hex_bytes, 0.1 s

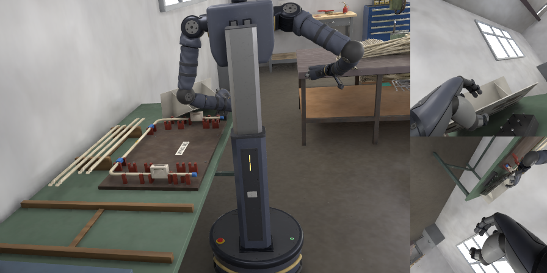R 569 505 2061, 13 0 99, -93 35 12, 34, tips 15 22 124, 24 71 126, 6 72 125, -10 40 66, -22 40 59. L 30 620 2112, -27 51 82, 36 84 -40, 46, tips 15 -16 124, 24 -78 125, 6 -78 126, -10 -40 66, -22 -39 60. Base. Camera 1562, -4 37 93, 99 11 0

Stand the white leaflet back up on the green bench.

800800800800800800A408008008008008008008008008008008008008008008007D27F2876800800800859800800800800800800800800800800800800800800800800800800
